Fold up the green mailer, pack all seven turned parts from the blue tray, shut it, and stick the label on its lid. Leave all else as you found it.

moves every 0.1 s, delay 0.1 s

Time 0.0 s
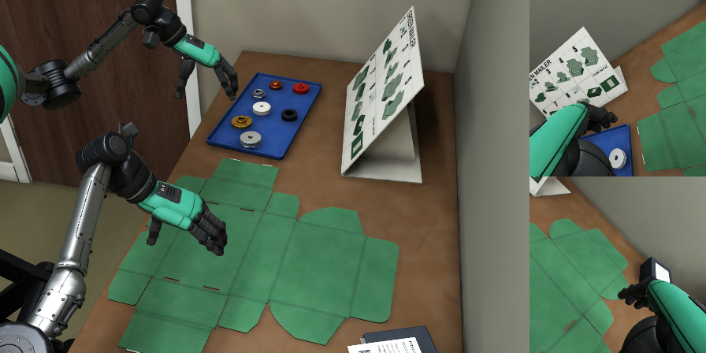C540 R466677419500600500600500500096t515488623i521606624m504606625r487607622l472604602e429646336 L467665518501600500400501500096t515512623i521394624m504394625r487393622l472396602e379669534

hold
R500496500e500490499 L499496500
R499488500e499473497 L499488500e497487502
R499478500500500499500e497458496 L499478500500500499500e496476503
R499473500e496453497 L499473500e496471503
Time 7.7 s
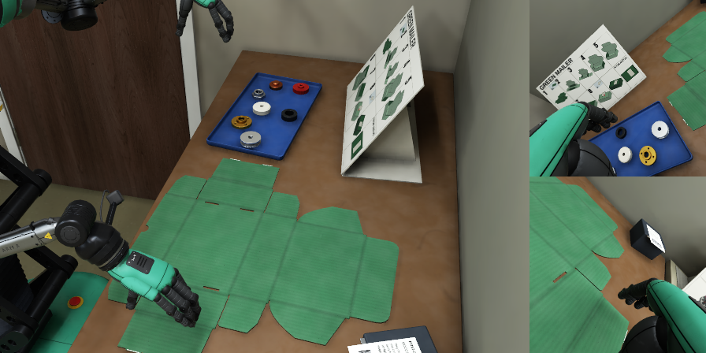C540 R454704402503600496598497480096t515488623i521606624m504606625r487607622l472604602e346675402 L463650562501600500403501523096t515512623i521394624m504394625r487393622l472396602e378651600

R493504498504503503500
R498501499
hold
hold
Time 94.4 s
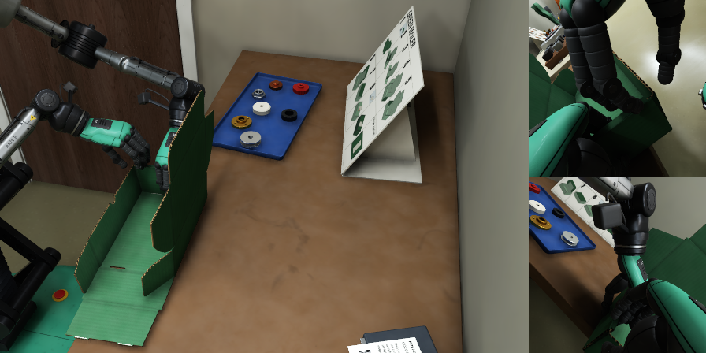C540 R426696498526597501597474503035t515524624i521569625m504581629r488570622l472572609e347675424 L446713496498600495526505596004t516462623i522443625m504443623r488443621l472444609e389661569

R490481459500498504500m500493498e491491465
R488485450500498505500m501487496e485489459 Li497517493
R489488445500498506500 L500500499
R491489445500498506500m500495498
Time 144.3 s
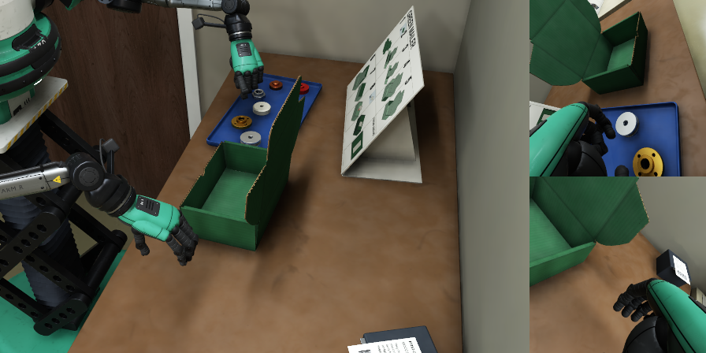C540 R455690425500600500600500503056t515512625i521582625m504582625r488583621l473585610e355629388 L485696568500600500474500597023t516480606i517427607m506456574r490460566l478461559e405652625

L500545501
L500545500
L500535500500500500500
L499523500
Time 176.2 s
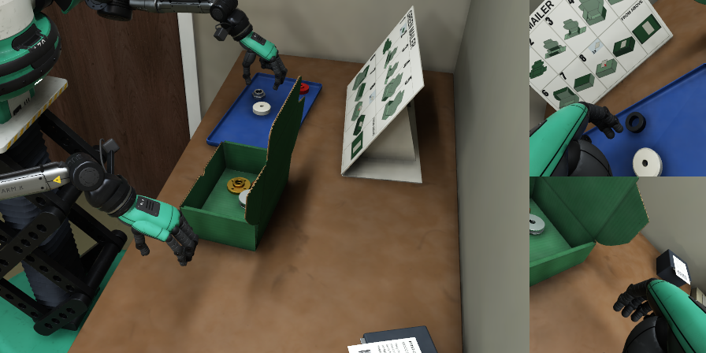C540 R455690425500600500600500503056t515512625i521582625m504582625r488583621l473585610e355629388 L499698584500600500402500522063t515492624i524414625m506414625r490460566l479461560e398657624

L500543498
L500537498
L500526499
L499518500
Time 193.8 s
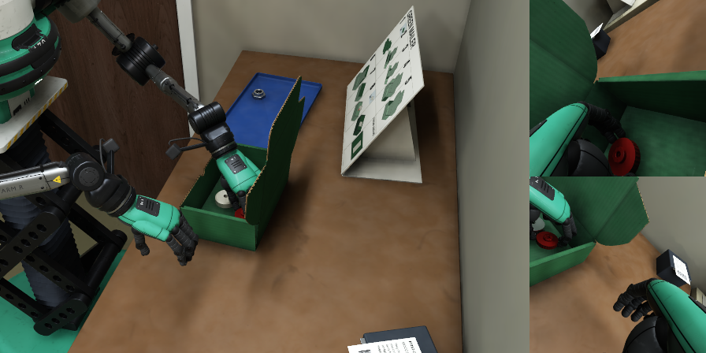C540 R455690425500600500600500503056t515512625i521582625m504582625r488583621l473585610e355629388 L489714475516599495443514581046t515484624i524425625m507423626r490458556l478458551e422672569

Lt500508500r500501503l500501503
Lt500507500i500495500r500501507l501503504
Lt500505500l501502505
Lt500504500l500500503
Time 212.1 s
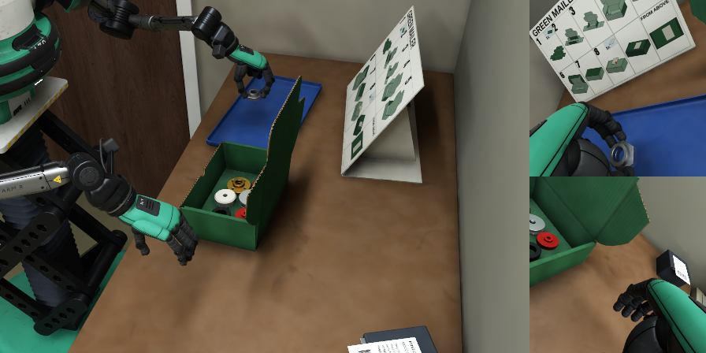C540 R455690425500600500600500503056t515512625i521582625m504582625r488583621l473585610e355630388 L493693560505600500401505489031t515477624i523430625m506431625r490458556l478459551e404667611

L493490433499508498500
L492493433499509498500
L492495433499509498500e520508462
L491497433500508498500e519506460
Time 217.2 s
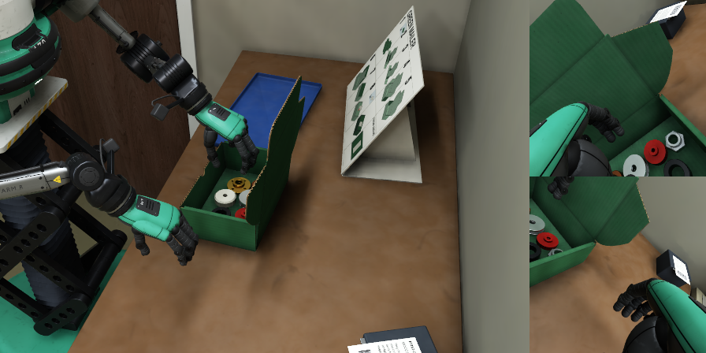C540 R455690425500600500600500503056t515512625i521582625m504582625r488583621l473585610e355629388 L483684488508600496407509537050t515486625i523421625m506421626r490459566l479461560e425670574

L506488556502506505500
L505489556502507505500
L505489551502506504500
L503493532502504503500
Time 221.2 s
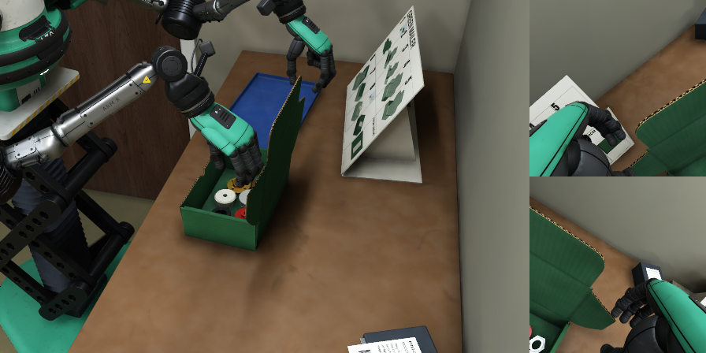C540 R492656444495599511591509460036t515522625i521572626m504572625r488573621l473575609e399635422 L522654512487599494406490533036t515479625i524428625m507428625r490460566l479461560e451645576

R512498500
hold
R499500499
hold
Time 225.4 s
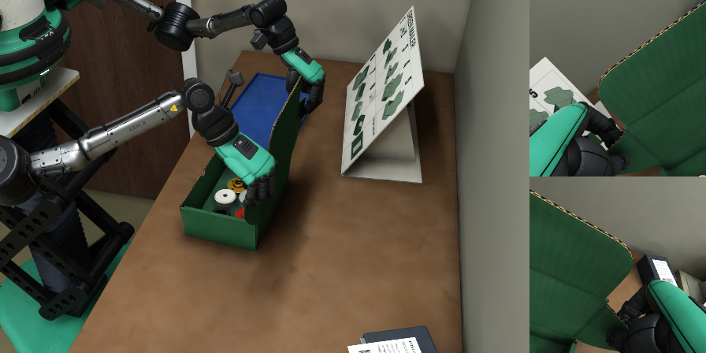C540 R496673445498599512589507455000t515539624i519551626m504551624r487550622l473549609e396643423 L520672513490599493406493534000t516460624i524447625m508448625r490460562l479460556e446655580

Ll500500498
Lr500500497l500500498
hold
R497499500500503498500 L498499501499496499500i499512495r500499497l500499498
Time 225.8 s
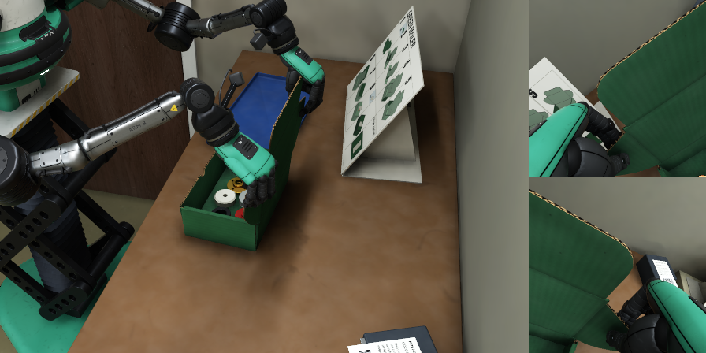C540 R496673445498599512589507455000t515539624i518552626m504551624r488550622l473549609e396643423 L520672513490599493406493535000t515460624i522447624m507448625r491460559l479460554e446655580

R494500502500508496500e493502495 L493500502498488497500
R491500504500512494500 L489500503497482495500
R489500505499514494500 L487500502497480495500i498511495m498515492r499499499l500499498
R490501505500515494500 L487501502496479495500
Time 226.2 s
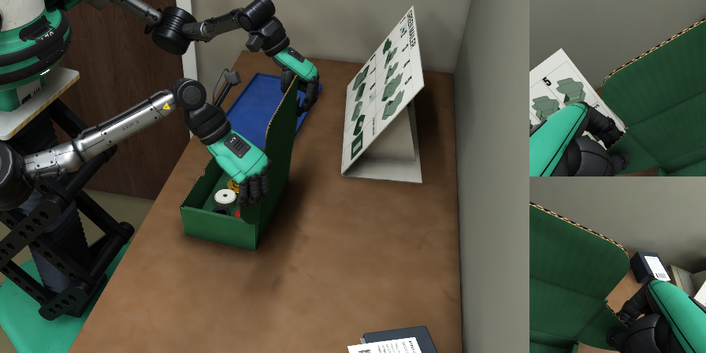C540 R493673446507599511582501442000t514539624i518551626m504552624r488550622l473549609e393645421 L517671514498599487401499514000t515460624i524447625m506447625r490459557l479459552e442659582

R491501504500514494500 L487501501496479496500
R491501505500514494500 L487502501497480496500r500499499
R491501505500515494500 L487502501497480496500e493509498
R491501505501515495500 L487502500496480497500
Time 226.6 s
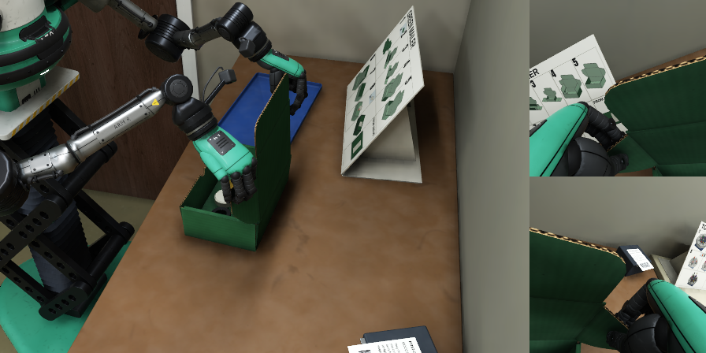C540 R490673447518598509568494427000t514539624i518551626m504552624r488551622l473549609e391648421 L512672515509598483401506485000t514460624i524448624m504447625r490458556l478458551e438664582

R493501506503516496500 L488502500495480499500
R495500506505517497500t505528487m500496498 L490502498495480501500
R496500505507518497500 L492501497494480502500
R497500505508519498500e508504511 L493501496493480503500m500516490r500499500
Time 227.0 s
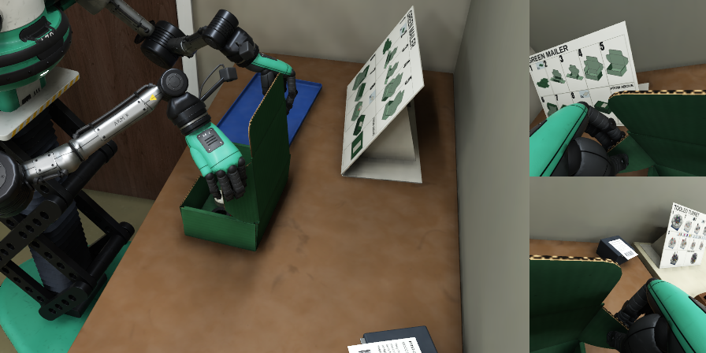C540 R488673449525596509549496413000t514539624i518551626m504552624r488551622l473549609e392651424 L509672515515597479410504457000t514460624i524448624m504447625r490458556l478458551e436667577

R497500506508520499500e510503512 L493502496492481504500e498500484
R498500506509520499500 L493501495492481505500e500498486
R498500506509520498500 L493501495492481504500m498515492e500499485
R498500506509519498500 L494501495492481504500
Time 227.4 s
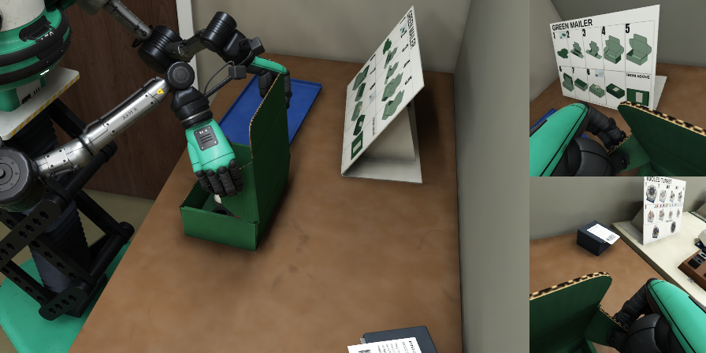C540 R487674452530595513523506403000t514539624i518551626m504552624r488551622l473549609e396653429 L507672513517595472425494435000t516460624i524447625m507448624r490457556l478458551e436666571

R498500506509519497500 L494501495491481503500
R499500506509519496500 L494501494491481503500
R499500506509519495500 L494502494491481502500
R500500506509519495500m500497499 L494502493490482501500
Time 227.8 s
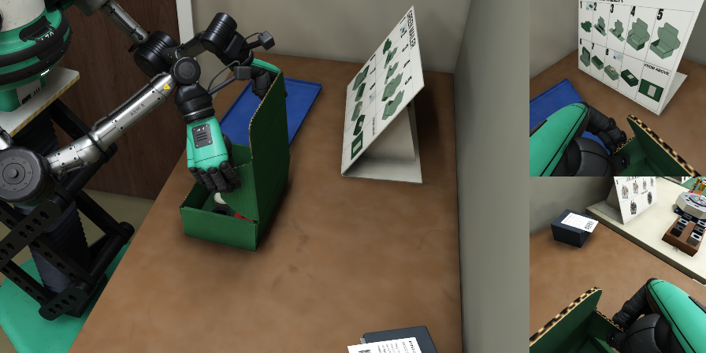C540 R486674454538591515498518402000t514539624i518551626m504551624r488550621l473549609e398656435 L505672512522591466445482418000t516460624i524447625m507448624r490457556l478458551e434667565

R500500506509519495500 L494502493490482501500
R499500507508518494500 L494502493490483501500e487505481
R497501508507516493500 L493503494490484499500
R494503507505512490500 L490505496490488495500
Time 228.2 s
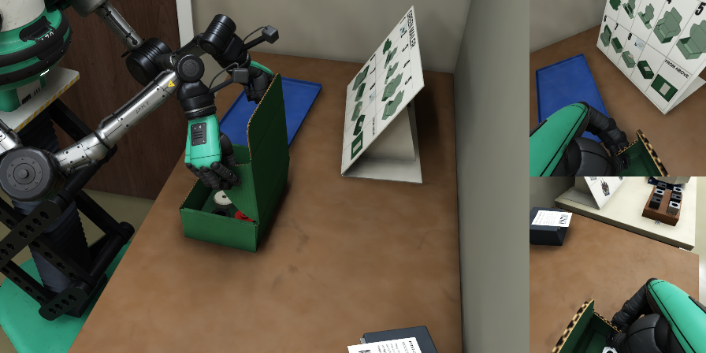C540 R486674456548586513475529408000t515539624i518552626m503552624r488550621l473549609e399659440 L503673510531586461467471410000t516461624i524448624m507447625r490457556l478458551e429669558

R490506507502507487500e483514497 L486508499491493491500
R486509507500503485500i501480491r500497498e475516491 L483511501492498488500i497509496m498515492
R483512507498500484500 L481515502493500486500
R482515507498499483500 L480518503493501485500
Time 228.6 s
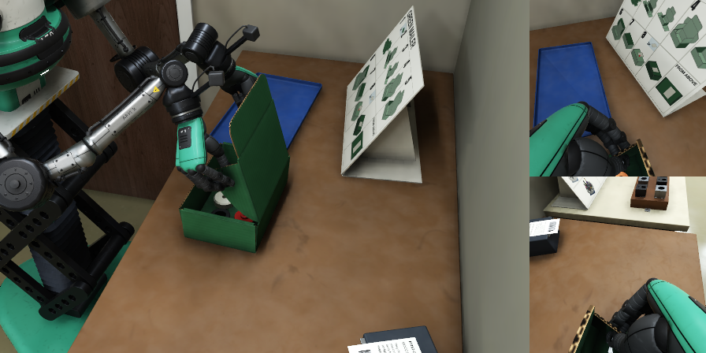C540 R481678458564576508474532409000t515539624i521552626m503553625r487551621l473549609e390665438 L498676511548576455468468411000t515461624i524448624m506447625r490457556l478458551e419677563

R482518507497498483500i499483493m501496499 L480521504493502485500m499517491
R484520507497497483500 L482524504493503486500
R485521507496497484500i499482492r501496498e462516496 L484525504494503486500
R486522506496497485500i502479491m500495498e461517502 L486526502495503485500
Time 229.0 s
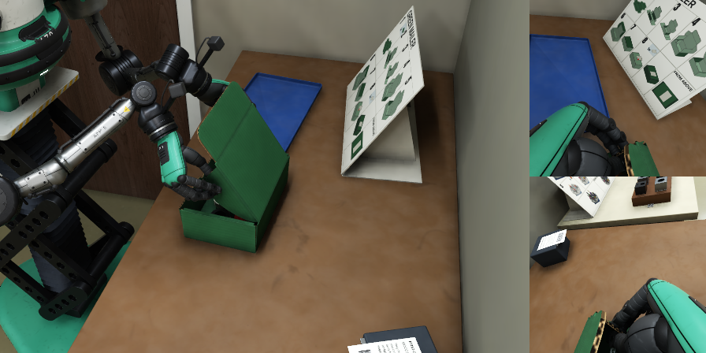C540 R475684460580560505483531406000t515539624i519553626m504553625r487551621l473549609e376672435 L491682513562560449460469414000t515461624i524448624m507447625r490457556l478458551e406684576

R487523505496497485500i500480492e461516505 L487527502495503485500
R491517505497497487500t502528487i497484493e469511504 L490523501496504489500
R494509504e483505502 L494515500
R499501502500498498500e494501500 L498507498499502500500
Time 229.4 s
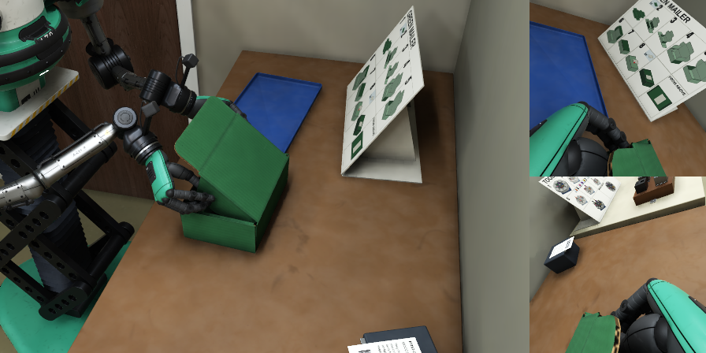C540 R471691461589546503489528405000t517539624i527552626m504553625r487551621l476548609e364676437 L488688515570546446453473416000t515461624i524448624m507446625r490457556l478458551e398685586

Ri493486494l495502501
hold
Ri493484493l494502501
Ri496482492m501494497 Li498508497m497518490
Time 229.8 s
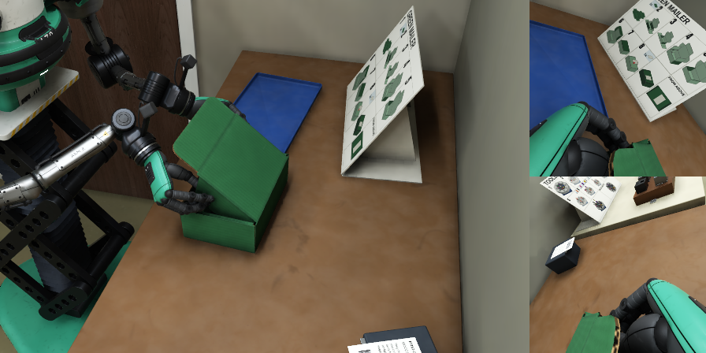C540 R471691462589546503489527404000t516540624i523554627m503554626r487551621l475549609e364676437 L488688514570546446453473416000t515461624i524448624m507447625r490457556l478458551e397685586

hold
Rt503526488i499479491
Ri503478491l495501500
Rt502518493i502483494m500496498r501498499l497501500 Lt501482493i498505498m497512494
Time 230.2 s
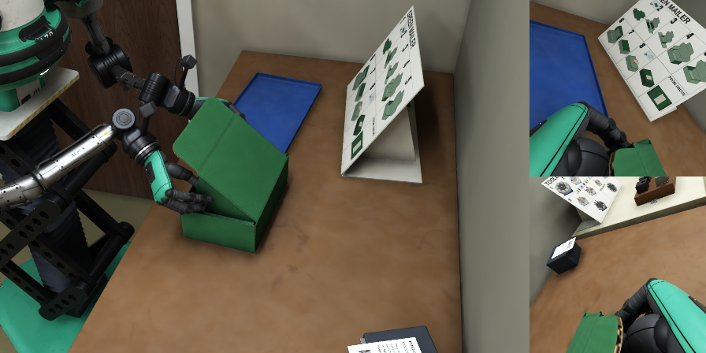C540 R471691462588546503489527404000t517539624i521553626m504553625r487551621l475548609e364676437 L488688515570546446453473416000t516461624i524448624m508446625r490457556l478458551e397685586

R501498500499498502500t499504499i497495498m500499500r500499500l498501500 L501503498503503502500t500496499i499501500m499503499
R502497499497497503500t498500500i495501500m500501500r500501500l498501501e499502503 L501503498505503502500t500501500i500499500m501499500
R502496499497497503500t498499499i494504500m500502500r500502500l498502501 L502501499506503502500t500501500i500499500m501498500
R500496499497497504500t500499500m500502500r500503500l500502500e499503504 L501499499505503502500t500502500i500499500m501498500
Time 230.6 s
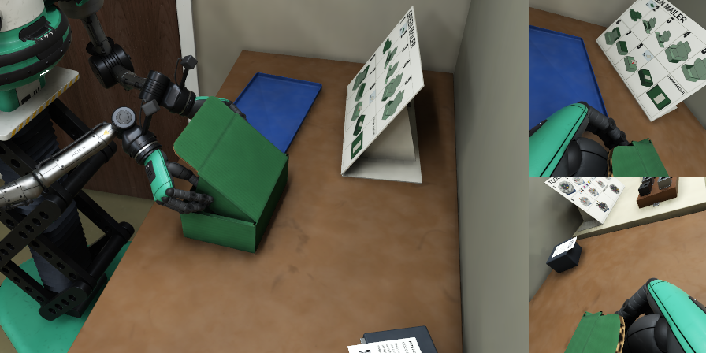C540 R471690461587550504491524403003t515538624i517556627m504555626r488552621l474549609e364677438 L488689515568550447452476416002t516463624i524446625m508445625r490457556l478458551e399685586

R498493500497498504500t500498500m500503500r500503500l500503500e500501502 L498494500505503502500t500502500i500498500m500498500
R493490501497498504500t500494500i499509499m500507500r500508500l498512501 L494490502505503502500t500506500i500493500m500492500r500501502l500501501
R487484503497498504500t500488500i501512497m500511500r500511500l497518501 L488484505505502502500t499510500i500487500m499487499r500500504l500502505e504498504
R482480500496498504500t500491500i504515496m500508500l499515500 L486480510506502501500i500486499m499487499r500501504l500501504
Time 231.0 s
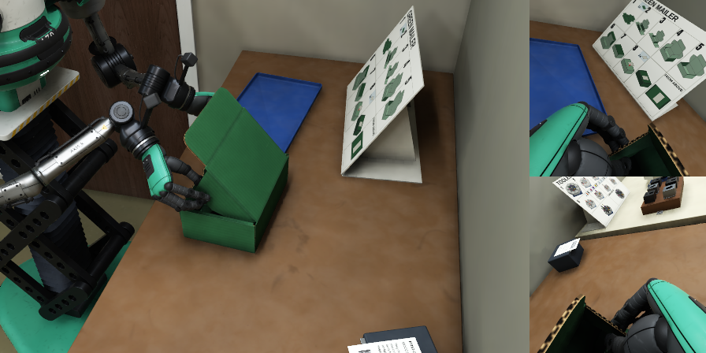C540 R468686462583555504492519402016t515531624i516562626m504562626r488560621l472561610e364677438 L485685515565555448449481416016t516468624i524438625m508436625r490457558l478459552e400685587

R480479491493497505500i504508499m500505500r500508501 L490478519509503500500i500494500m499495500r500503504l501502504
R480480478489495507500i503502501l501503499 L497479529513506500500m499501501r500503504l501501504
R481482465485492509500i502497502e484477464 L505482540517508498500i499502501r500501505l501501504
R485481464482489510500e485472461 L511485542520511497500
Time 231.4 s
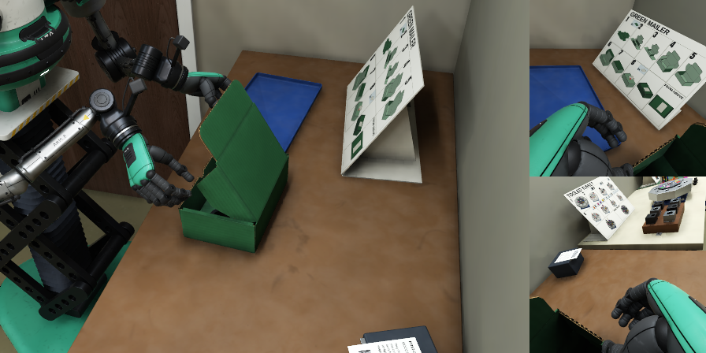C540 R460678454578563501498504400027t515526624i521569625m504567626r488568622l473569609e359672429 L483677527562563454443496418027t515474624i524432625m507432626r490460564l479461558e402682596

R495476487479485509500e500477474 L513490529519517497500r500500502
R505471513478482508500e517486488 L514494514518523498500r500500501
R510468526478480507500 L515496507517525498500
R511468528478480507500 L515496506517526498500e517471536
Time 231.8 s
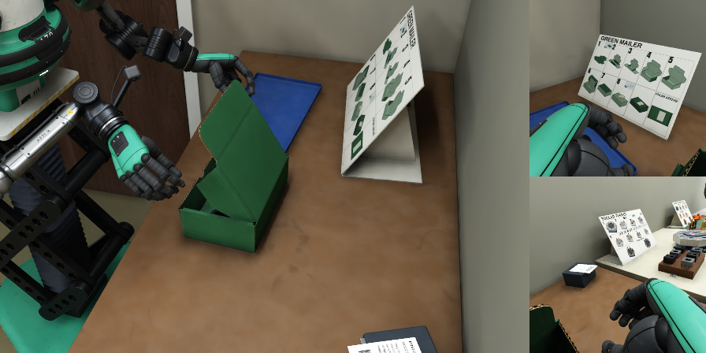C540 R460667455570572498523475406026t515526624i521567626m504567626r488568622l473570609e363664421 L489674535551573456422518440026t515474624i523432626m506432626r490460566l479461559e407674613

R511468527478480508500 L514496504517526498500e517467535
R510467527478480508500 L514496504518526498500e517465532
R510467527478479507500 L514496504517526498500e516464528
R510468527478479507500 L514496505517526498500e516463525
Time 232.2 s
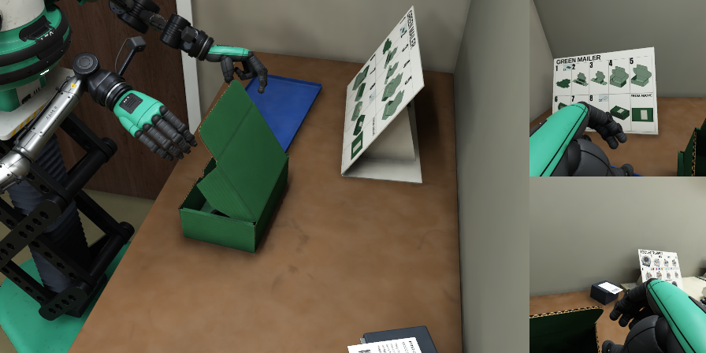C540 R464654466562578493551453428026t515526624i521568626m504567626r488568622l473570609e376659421 L494673537538583459408531478026t515474624i523432626m506432626r490460566l479461559e414660626

R510468527478479508500 L514496505517526498500
R510469528479480508500 L514496504517526499500
R511474531481482507500 L514496504517526499500
R513480535485486505500e535485515 L514496503516526498500
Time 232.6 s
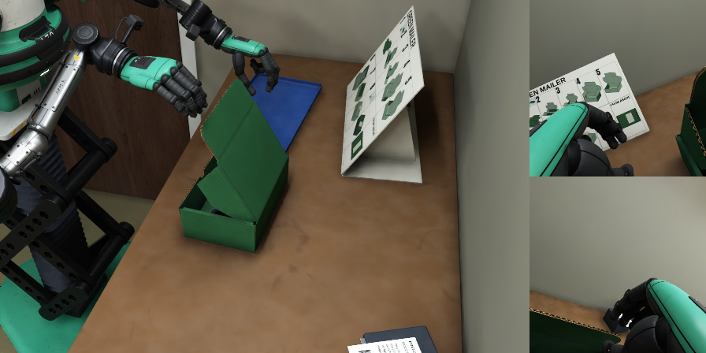C540 R468642477557581485572443461026t515526624i521567626m504567626r488568622l473570609e389652423 L499672539526592470408533521026t515474624i523432626m506432626r490460566l479461559e421646633

R516489542490490503500e537489525 L514497502515526498500
R519496547494494502500e536494533 L514498500512526497500
R520502552e534498541 L514498495507527496500
R518504547e528499539 L514500491501528495500
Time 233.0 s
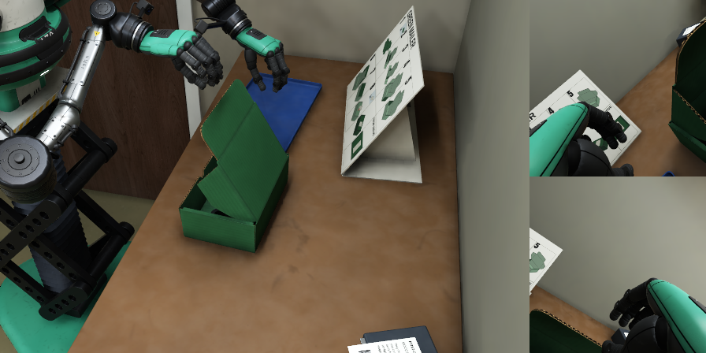C540 R475640496555582482578442475026t515526624i521567626m504567626r488568622l473570609e404649436 L504672539521595478425530559026t515474624i523432626m506432626r490460566l479461559e426639633

R510504529 L515501486495528494500
R504501509 L516502483490527493500
L517502481488526493500
L517503480488526493500
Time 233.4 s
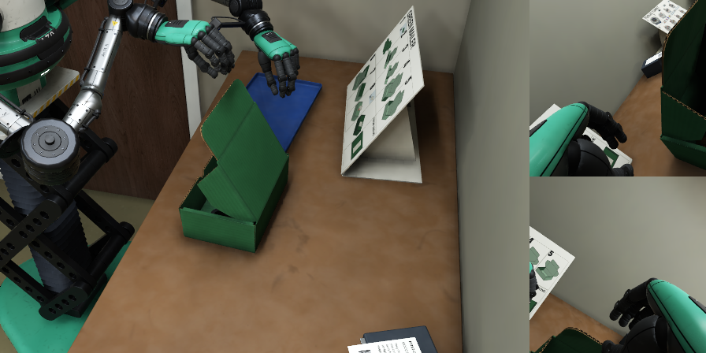C540 R478641503555582482578442475026t515526624i521567626m504567626r488568622l473570609e408649442 L510672532518591462455542579026t515474624i523432626m506432626r490460566l479461559e431643627

L517502480488527493500
L515503481488527494500
L509501487492518495500
L503500494
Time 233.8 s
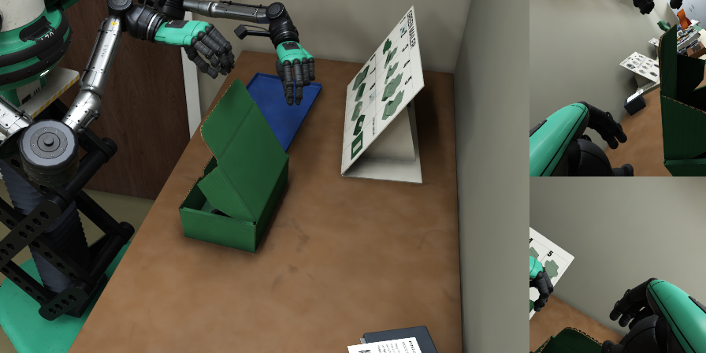C540 R478641503555582482578442475026t515526624i521567626m504567626r488568622l473570609e408649442 L516673524509582444487557581026t515474624i523432626m506432626r490460566l479461559e438653610

L500500500500501499500
L499499500
hold
R500502500500500499500t500498500i500502500m500503500r500502500l500503500 L499500497500501500500t500497500i500503500m500504500
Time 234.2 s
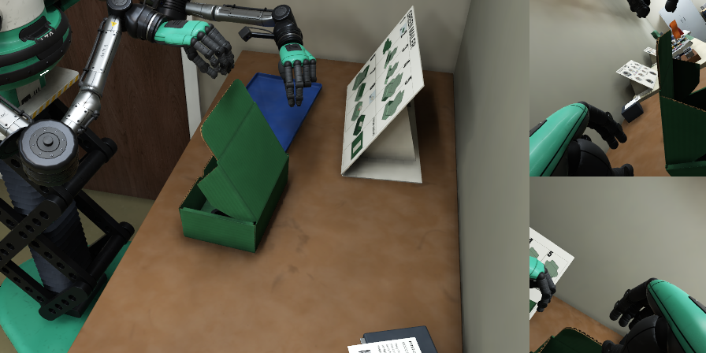C540 R478641503555582483578442475026t515526624i521567626m504567626r488568622l473570609e408649442 L516673524509582443488557581026t515474624i523432626m506432626r490460566l479461559e438653610

R500514498499500497500t500495500i500505500m500505500r500505500l500505500 L493501483500509500500t500495500i500506500m500506500
R500526497498500495500 L486502468500517500500t500495500m500506500
R503527495 L483502462500520500500t500495500i500505500m500505500
R507522495 L484502465500519500500t500498499i500502499m500502499
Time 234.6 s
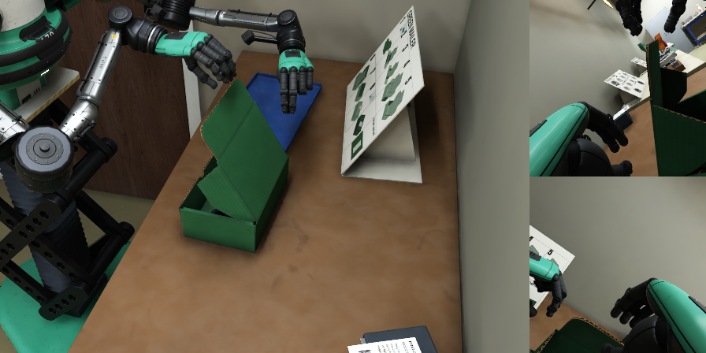C540 R478649502559579481575438476035t515522624i521572626m504572626r487573622l473574609e404652440 L511673514498582443503557582014t515468625i523438626m506439626r490460566l479461559e443653600

R510517497 L485502471500517500500t501490497i500506498m500506497r500500498l500499499
R510517498 L487502474500515500500t500499500i500501500m500502500r499500500l500500501
R506510498 L488503476500514501500t500494498i500503499m500503499r500500499l500500499
L488502476500513500500t501490497i499505499m499505498r500500497l500500497
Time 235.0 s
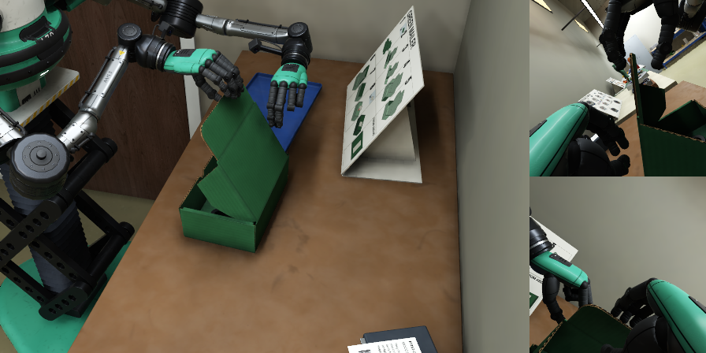C540 R482655501559579481575438476036t515521624i521572626m504572626r487573622l473575609e402654439 L505675503485582444522558579006t515463623i523442625m506443625r490460565l479461559e448650587

L492501484500509500500t500502501i500499500m500498500r500500501l500500501
L497500494m500496502l500500502
Li501496501r500500502l500500502
Lr500500501
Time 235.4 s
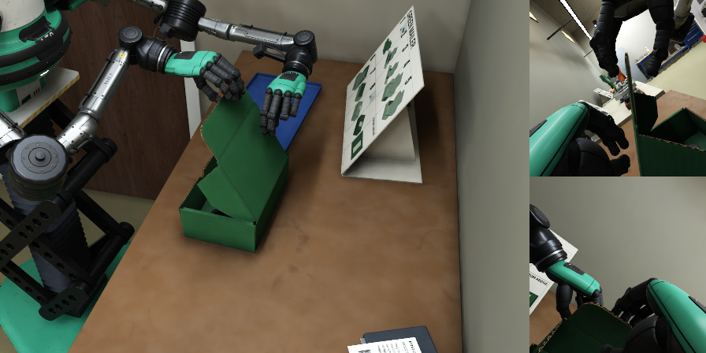C540 R482655500559579481575438476036t515521624i521572626m504572626r487573622l473575609e402654439 L503675498480582446528558577008t515464624i524441625m506441625r490460566l478461560e450649581

R500500501
hold
Rt500505500i500493500m500494500r500494500l500495500
hold
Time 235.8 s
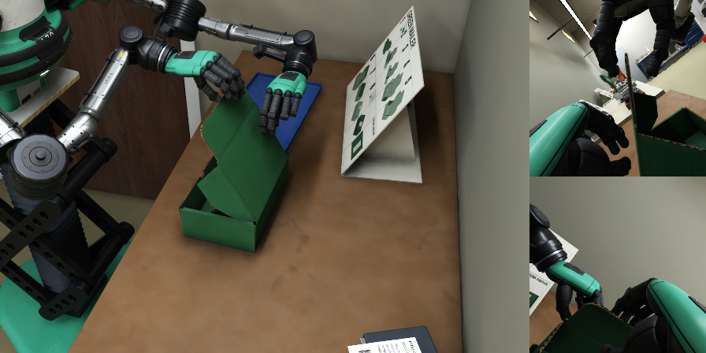C540 R482655501559579481575438476033t515522624i521571626m504571626r487572622l473573609e402654439 L503675498481582446528558577009t515465624i524441625m506441625r490460566l478461559e449649581

Rt500505500i500493499m500494499r500494500l500495500
Rt500504500i500493499m500494499r500494500l500495500
Rt500504500i500494500m500495500r500494500l500495500
Rt500504500m500496500r500494500l500495500
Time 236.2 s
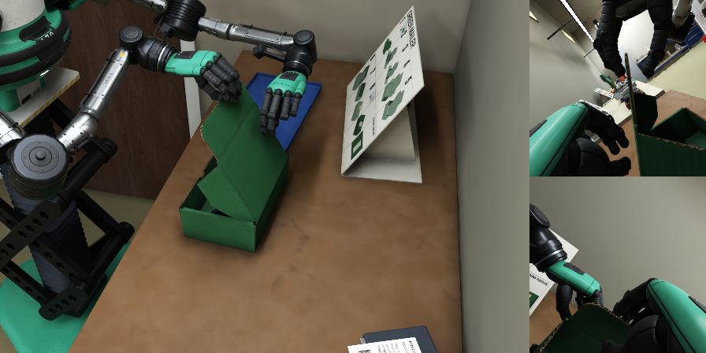C540 R482655501559579481575438476019t515528624i521561625m504563625r487563622l473566609e402654439 L503675499481582446528558577009t515465624i524441625m506441625r490460566l478461559e449649581

Rt500504500i500501500m500496500r500494500l500495500
Rt500504500i500501500m500495500r500494500l500495500
Rt500504500m500495500r500499499l500495500
Rt500505500m500495500l500495500
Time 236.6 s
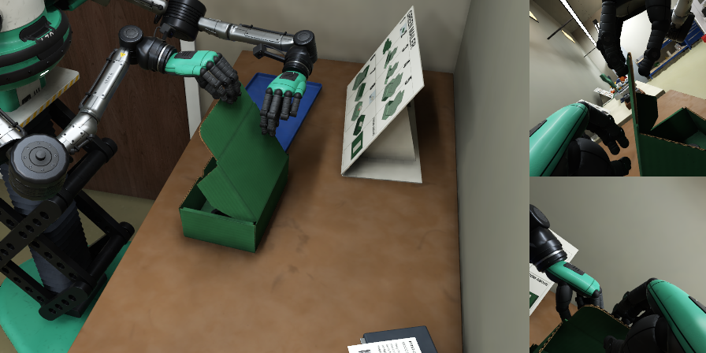C540 R482655501559579481575438476011t515533624i521562626m504557625r487558622l473560609e402654439 L503675499481582446528558577009t515465624i524441625m506441625r490460566l478461559e449649581

Rt500505500m500499500l500495500
Rt500505500l500495500
Rt500505500l500496500
Rt499505500m500501500l500501500
